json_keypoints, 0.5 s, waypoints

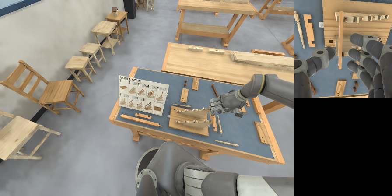R 512 18 257, -5 11 -99, -41 90 12, 25, tips 0 -27 176, 30 21 178, 0 21 178, -30 21 178. Base. Camera -6 201 869, 42 33 -84, 62 -78 0
{"arm": {"points": [518.5, 4.9, 376.0, 521.8, -2.7, 254.2, 503.2, 38.0, 259.5], "thumb": [0.0, -27.4, 175.6], "index": [30.3, 21.1, 177.8], "middle": [0.0, 21.0, 177.5], "ring": [-30.3, 20.8, 177.8]}, "base": [0.0, 0.0, 0.000]}

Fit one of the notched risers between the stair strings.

{"arm": {"points": [518.2, 5.9, 368.7, 522.1, -2.4, 247.2, 504.4, 36.4, 251.5], "thumb": [0.0, -24.6, 175.5], "index": [30.3, 21.7, 177.7], "middle": [0.0, 21.6, 177.7], "ring": [-30.3, 21.4, 177.8]}, "base": [0.1, 0.0, 0.000]}
